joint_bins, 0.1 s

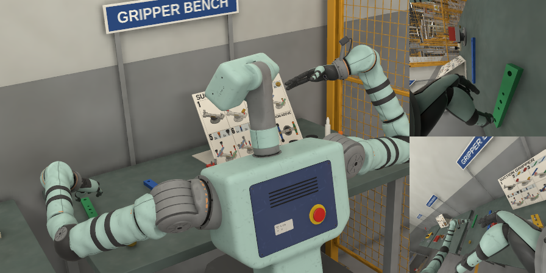R joints 17 72 57 121 -75 99 -120, 288 -287 412, -19 97 -12, 93 14 -34, 81, tips 13 -10 103, 18 89 104, 3 89 105. L joints 51 51 -18 75 113 -76 -78, 652 279 71, 66 -7 -75, 10 100 0, 32, tips 12 -9 105, 13 -70 106, 5 -36 62. Torso joints 205. Base. Camera -918 684 845, 82 -44 -36, -49 -87 -7

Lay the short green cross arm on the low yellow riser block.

128 128 128 128 128 128 128 255 128 128 128 128 128 128 128 128 128 127 127 128 127 127 129 126 100 128 127 128 128 128 128 128 128 128 128 128 128 128
